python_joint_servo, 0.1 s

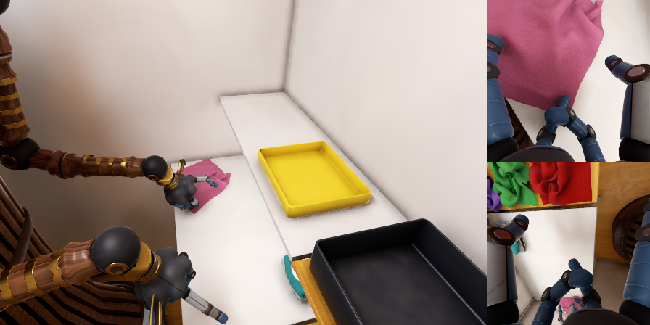R joints -4 -31 12 132 12 -79 -129, 411 -284 936, 40 7 -92, -53 83 -17, 101, tips 0 -108 178, 153 0 150, 0 12 179, 26 0 114. L joints -8 -16 -12 104 -23 -65 -138, 518 149 817, 47 16 -87, 82 27 50, 89, tips 0 101 179, 139 0 161, 1 -7 176, 26 0 113. Torso joints 578. Camera 395 -660 1615, 30 75 -59, 94 -35 3
right.servo_j([-0.074, -0.537, 0.206, 2.307, 0.206, -1.375, -2.248])
right.gripper.move(0.101)
right.move_thumb(0.000, -0.108, 0.178)
right.move_index(0.153, 0.000, 0.150)
right.move_middle(0.000, 0.012, 0.179)
right.move_ring(0.026, 0.000, 0.114)
left.servo_j([-0.132, -0.277, -0.212, 1.817, -0.401, -1.141, -2.407])
left.gripper.move(0.089)
left.move_thumb(0.000, 0.101, 0.179)
left.move_index(0.139, 0.000, 0.161)
left.move_middle(0.001, -0.007, 0.176)
left.move_ring(0.026, 0.000, 0.113)
torso.move(0.578)

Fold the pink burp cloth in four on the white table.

right.gripper.move(0.100)
right.move_ring(0.025, 0.000, 0.114)
left.servo_j([-0.141, -0.256, -0.233, 1.799, -0.402, -1.150, -2.385])
left.gripper.move(0.093)
left.move_index(0.140, 0.000, 0.160)
left.move_middle(0.000, -0.012, 0.179)
left.move_ring(0.025, 0.000, 0.113)
